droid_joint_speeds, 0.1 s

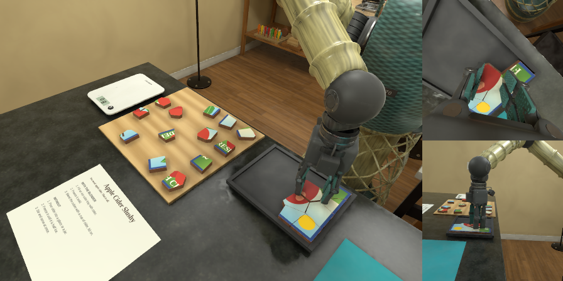R joints 130 20 48 95 -52 -66 38, 765 -35 43, 0 0 -100, -25 97 0, 44. Torso joints 593. Camera 1183 5 505, -58 -46 -68, -62 78 0

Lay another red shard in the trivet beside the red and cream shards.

[0.00, 0.01, 0.00, 0.00, 0.00, 0.00, -0.01, 0.47, 0.000]
